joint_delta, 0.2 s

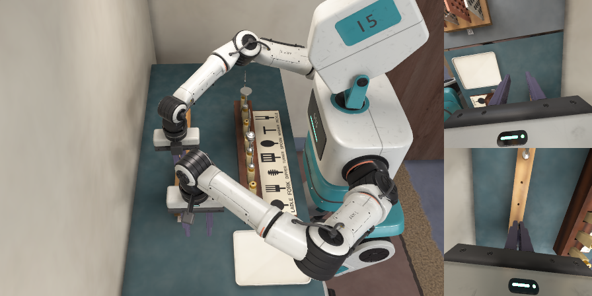R joints 112 -1 -117 57 -55 82 -40, 537 4 93, -3 0 -100, -100 0 3, 5. L joints 125 46 -112 90 -66 94 -49, 480 270 179, 0 0 -100, 100 0 0, 43. Torso joints 256. Base. Camera 438 804 1106, -2 -66 -75, -100 3 0

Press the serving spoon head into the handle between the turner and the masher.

R564590510656504490550495 B500500500
